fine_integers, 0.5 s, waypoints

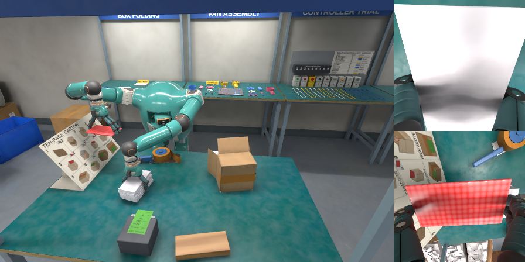R 479 -203 262, 0 0 -100, 16 99 0, 126, tips 0 -89 137, 12 87 138, -12 87 138. L 627 4 22, 0 0 -100, 17 99 0, 83, tips 0 54 145, 12 -48 148, -12 -44 147. Base. Camera 1378 423 765, -88 -12 -46, -13 99 -1
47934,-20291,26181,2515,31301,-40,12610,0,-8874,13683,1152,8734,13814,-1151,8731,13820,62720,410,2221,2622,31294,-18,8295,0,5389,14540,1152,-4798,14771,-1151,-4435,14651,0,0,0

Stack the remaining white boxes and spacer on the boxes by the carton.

47905,-20288,26201,2540,31282,9,12610,0,-8043,14136,1152,8307,14033,-1152,8009,14198,58553,4723,7167,4447,31036,134,6909,0,3716,14544,1151,-4637,14794,-1152,-2234,14351,12,-21,1
